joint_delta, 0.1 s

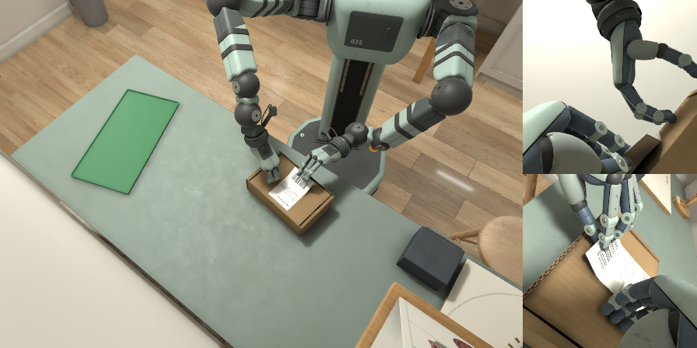R joints 127 40 36 97 27 -19 -77, 536 -218 932, -9 -11 -99, 65 74 -14, 47, tips 13 10 104, 18 69 106, 3 70 105, -10 70 102. L joints 97 1 32 98 -57 56 -91, 540 -115 939, 65 -46 -61, -47 39 -79, 0, tips 15 -34 104, 21 -42 105, 2 -41 105, -10 -49 101. Torso joints 719. Base. Camera 1061 -83 1878, -46 -14 -88, -24 97 -3

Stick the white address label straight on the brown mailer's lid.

R494495498496502500500504t500500500i500501500m499505501r500500500 L498499498501497501498501t500479490i496511495m502508495r500500500 B500500500
